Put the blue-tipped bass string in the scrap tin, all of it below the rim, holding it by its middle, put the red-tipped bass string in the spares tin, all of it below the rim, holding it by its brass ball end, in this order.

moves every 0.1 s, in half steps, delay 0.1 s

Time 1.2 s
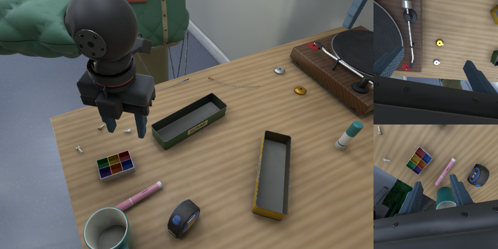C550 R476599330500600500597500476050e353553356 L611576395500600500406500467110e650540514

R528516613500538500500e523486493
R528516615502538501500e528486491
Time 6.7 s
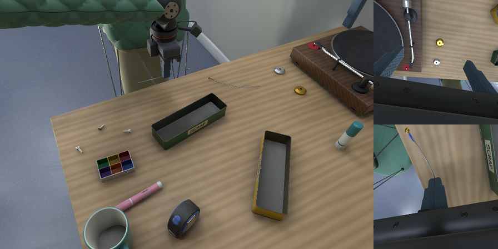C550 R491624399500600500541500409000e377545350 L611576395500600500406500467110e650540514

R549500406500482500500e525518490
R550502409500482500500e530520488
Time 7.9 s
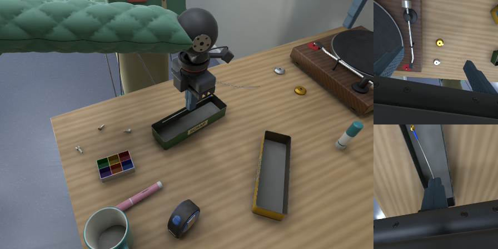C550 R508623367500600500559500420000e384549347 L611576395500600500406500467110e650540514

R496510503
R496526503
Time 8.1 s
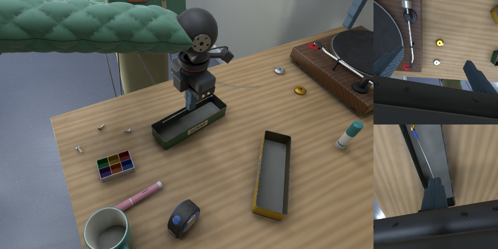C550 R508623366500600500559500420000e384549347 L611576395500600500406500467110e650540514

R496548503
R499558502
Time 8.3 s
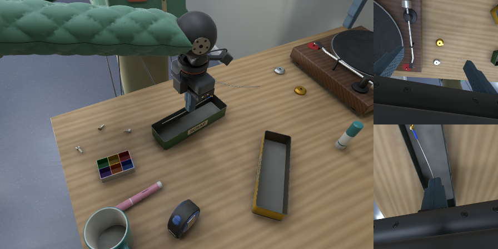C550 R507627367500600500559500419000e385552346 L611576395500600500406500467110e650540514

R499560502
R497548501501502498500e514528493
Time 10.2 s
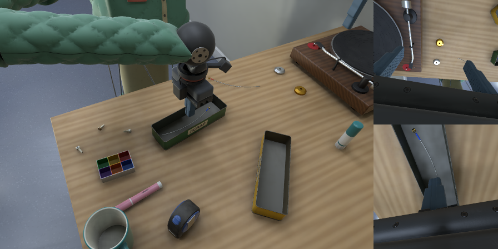C550 R508626369500600499555499416000e386549347 L611576395500600500406500467110e650540514

R521478559502538501540
R521492559500540500520
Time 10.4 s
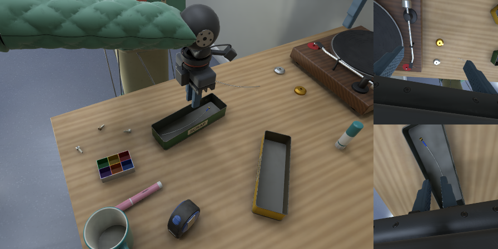C550 R510623373500600500546500411030e388547347 L611576395500600500406500467110e650540514

R521498559500540500500
R521498559500540500500
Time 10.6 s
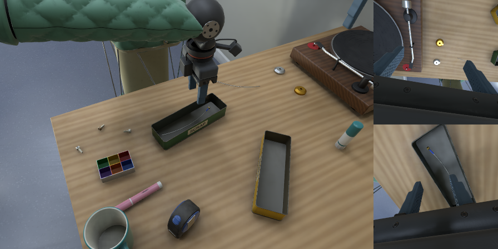C550 R513622380500600500530500405050e395544347 L611576395500600500406500467110e650540513

R518498560500540500500e550482502
R520496560500540500500e552482502
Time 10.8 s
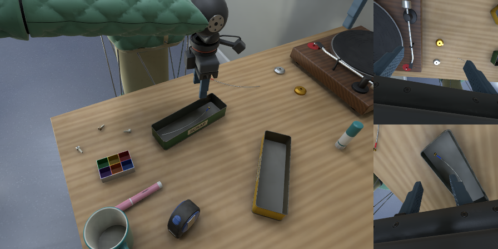C550 R515622386500600500516500401050e399542347 L611576395500600500406500467110e650540513

R521496559500538500500e552484502
R521498559501540498500e555484506
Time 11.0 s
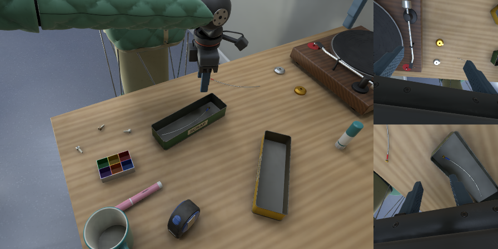C550 R517622391499600500505500400050e402541348 L611576395500600500406500467110e650540513

R521498559501540498500
R521498559500540500500
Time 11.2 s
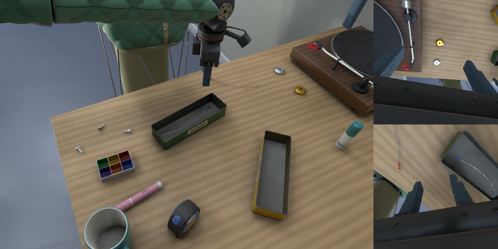C550 R520622397500600500491500400050e407538348 L612576395500600500406500467110e650540513

R521496559500538500500
R519496558500538500500
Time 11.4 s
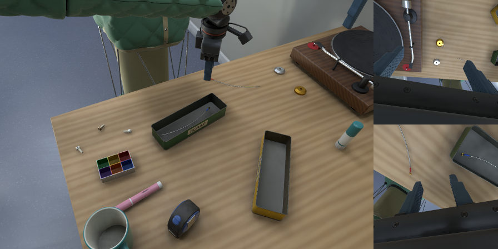C550 R523622404499600500473500404050e415534350 L611576395500600500406500467110e650540513

R517496552500536500500
R515498547500532500500
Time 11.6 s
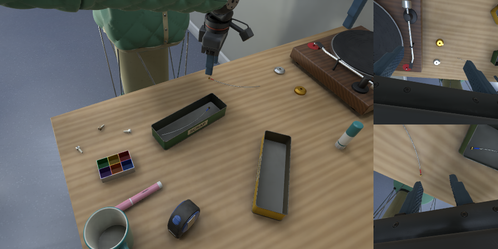C550 R525622410499600500461500408050e420532351 L612576395500600500406500467110e650540513

R512498536501524498500
R505498522501514498500
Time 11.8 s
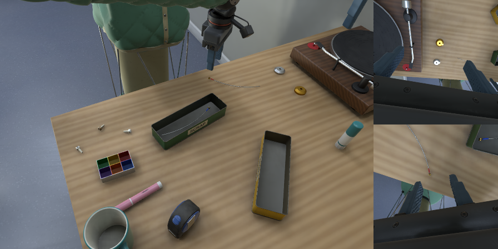C550 R526622414499600500452499412050e423531352 L611576395500600500406500467110e650540513

R501498512
R498498504500502500500
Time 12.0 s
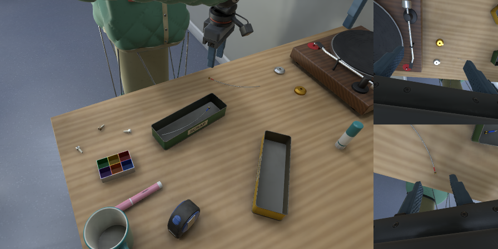C550 R527622416500600500447500415050e425530353 L611576395500600500406500467110e650540513

hold
hold
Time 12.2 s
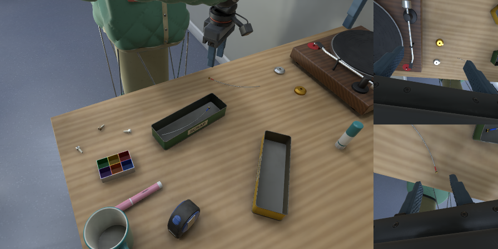C550 R527622416500600500447500415050e425530353 L611576395500600500406500467110e650540513

R495514506500500500474
R489534508
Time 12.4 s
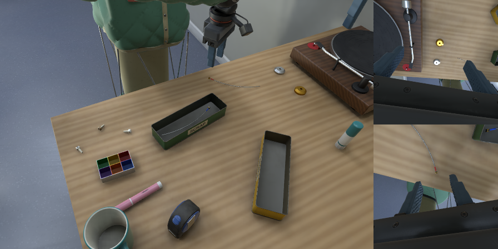C550 R527622416500600500447500415050e425530353 L611576395500600500406500467110e650540513

R487554509e517528492
R487564509
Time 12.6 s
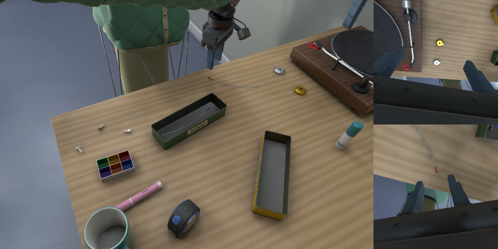C550 R526627417500600500446500416033e426532352 L611576395500600500406500467110e650540513

R491562509
R494554504
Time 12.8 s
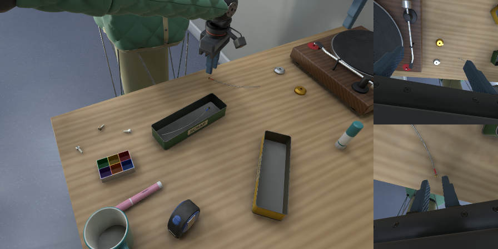C550 R525634418499600500446500416024e428535352 L611576395500600500406500467110e650540513

R496540503
R497524501
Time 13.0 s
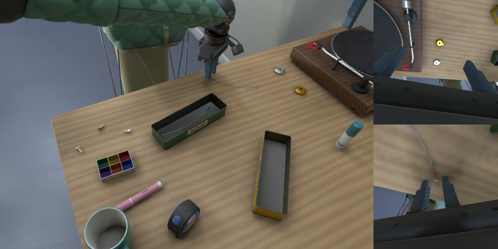C550 R525641418499600500447500415024e430539350 L611576395500600500406500467110e650540513

hold
hold
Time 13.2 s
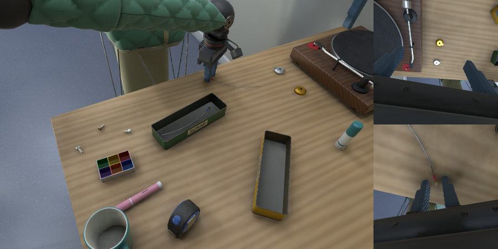C550 R525642418500600500447500416024e431540350 L611576395500600500406500467110e650540513

hold
R497498501500502500476
hold
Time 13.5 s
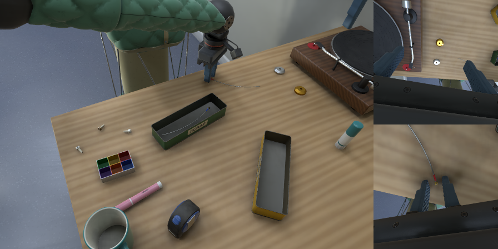C550 R525642418500600500447500415024e431540350 L611576395500600500406500467110e650540513

hold
hold
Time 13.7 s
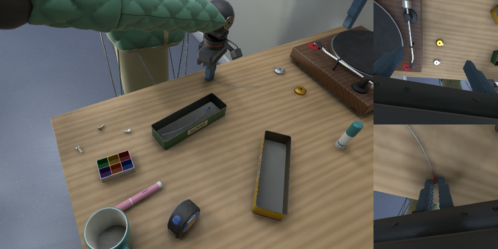C550 R525642418499600500446500416004e431540350 L611576395500600500406500467110e650540513

hold
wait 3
R499480502
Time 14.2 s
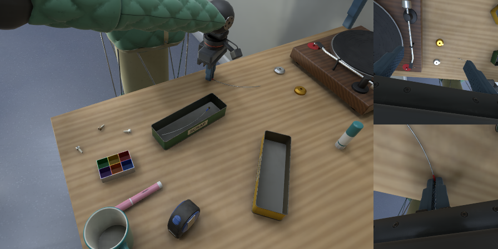C550 R525642418499600500446500416004e431540350 L611576395500600500406500467110e650540513

R499460502
R498430499e482466509
